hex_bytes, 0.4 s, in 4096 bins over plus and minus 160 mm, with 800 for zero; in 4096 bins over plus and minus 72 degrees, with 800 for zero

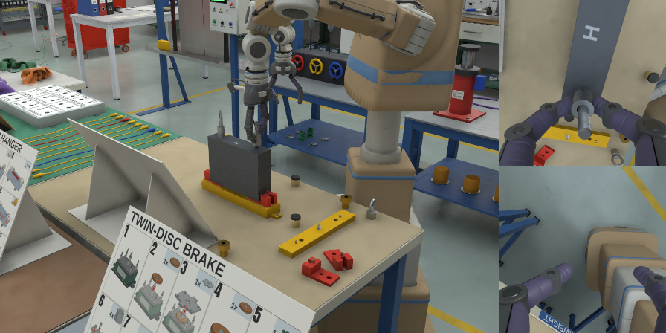R 115 565 1874, 0 100 0, 100 0 -5, 64, tips 0 -19 146, 0 62 147. L 15 494 1319, 0 100 2, 49 -2 87, 15, tips 0 16 146, 0 -15 147. Base. Camera 1510, 0 40 91, 100 1 0

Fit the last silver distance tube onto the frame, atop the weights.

8008008008008008007D780080080080080080080280489B800800800FFE800800800800800800800800800
